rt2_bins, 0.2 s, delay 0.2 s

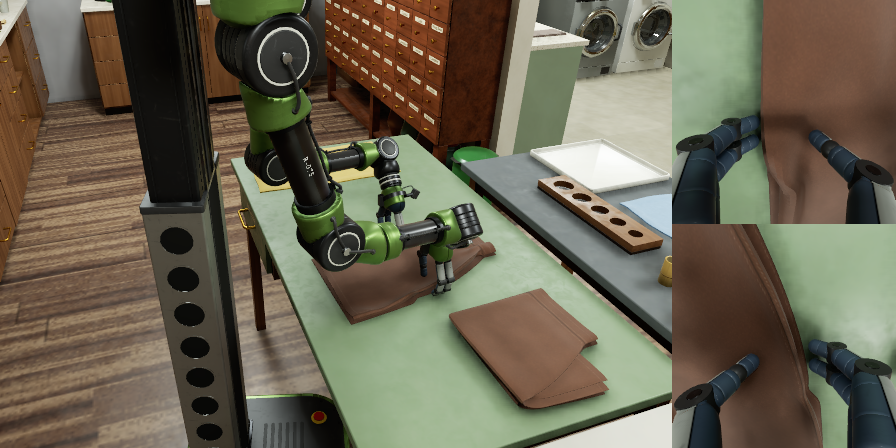R 441 72 821, -3 8 -100, 35 -93 -9, 54, tips 0 -36 145, 12 35 147, -12 35 147. L 371 286 820, 2 -8 -100, 31 -95 8, 54, tips 0 36 145, 12 -35 147, -12 -35 146. Base. Camera 136 -1063 1687, 5 85 -52, 100 -6 0

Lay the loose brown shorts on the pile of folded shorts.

0 128 128 126 128 128 128 146 128 128 128 128 128 128 128 128 128 128 128 128 127 128 128 146 128 128 128 128 128 128 128 128 128 128 128 128
